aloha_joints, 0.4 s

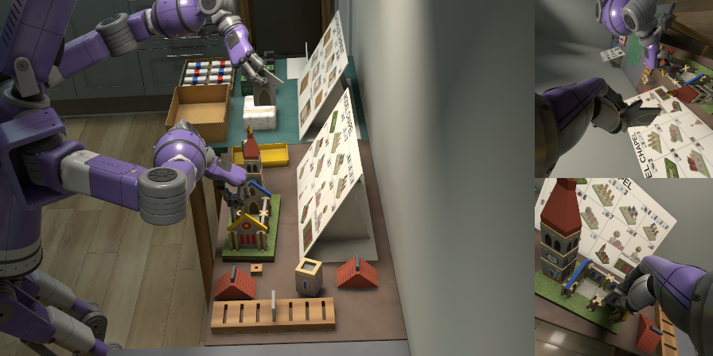R joints 115 65 -102 132 -133 90 -76, 449 -262 140, 1 0 -100, 83 -56 1, 1, tips 15 35 125, 24 51 125, 7 51 126, -9 34 67. L joints 126 3 -78 48 122 -65 -93, 612 -144 381, 54 -34 -77, 54 84 1, 1, tips 16 -38 124, 23 -54 125, 9 -54 125, -9 -34 65. Torso joints 454. Base. Camera -103 -1550 1166, 37 74 -57, 87 -49 -7
[2.198, 0.056, -1.365, 0.834, 2.130, -1.139, -1.621, 0.01, 0.016, -0.038, 0.124, 0.023, -0.054, 0.125, 0.009, -0.054, 0.125, -0.009, -0.034, 0.065, 2.014, 1.143, -1.782, 2.297, -2.317, 1.569, -1.333, 0.01, 0.015, 0.035, 0.125, 0.024, 0.051, 0.125, 0.007, 0.051, 0.126, -0.009, 0.034, 0.067, 0.454, 0.000, 0.000, 0.000]

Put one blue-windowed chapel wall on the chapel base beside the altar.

[2.198, 0.056, -1.365, 0.835, 2.130, -1.139, -1.620, 0.00, 0.019, -0.065, 0.111, 0.021, -0.041, 0.119, 0.006, -0.041, 0.118, -0.009, -0.034, 0.065, 1.990, 1.137, -1.793, 2.291, -2.345, 1.562, -1.316, 0.00, 0.019, 0.068, 0.110, 0.019, 0.035, 0.118, 0.005, 0.035, 0.116, -0.009, 0.034, 0.067, 0.454, 0.000, 0.000, 0.000]
